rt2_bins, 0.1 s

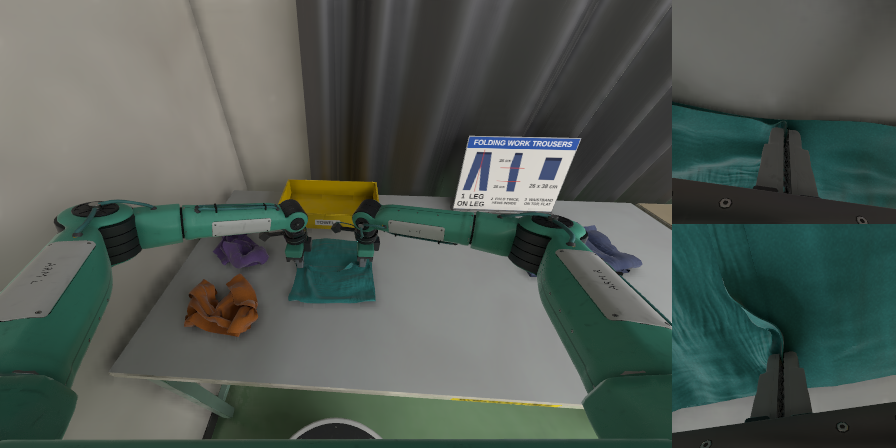R 621 -90 20, 0 0 -100, 100 -5 0, 3. L 617 119 22, 0 -1 -100, 100 -7 0, 3. Base. Head 0 42. Camera 140 0 633, 74 0 -67, 0 -100 0

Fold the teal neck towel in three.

0 127 128 132 128 128 128 251 127 128 131 128 128 128 248 128 128 128 128 128
